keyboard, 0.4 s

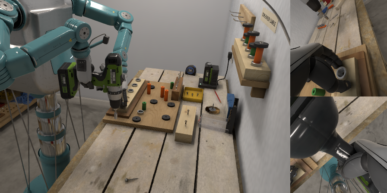R -190 391 922, 9 68 73, -9 74 -67, 0, tips 15 58 109, 21 44 88, 5 37 78. L -98 578 1113, 1 100 -1, -29 1 96, 46, tips 15 -15 124, 21 -77 126, 4 -76 126. Base. Camera 648, 1 44 90, 100 -3 0

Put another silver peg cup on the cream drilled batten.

L> d14 r17 s4 q1 x1 thumb 0 -3 0 index 0 1 0
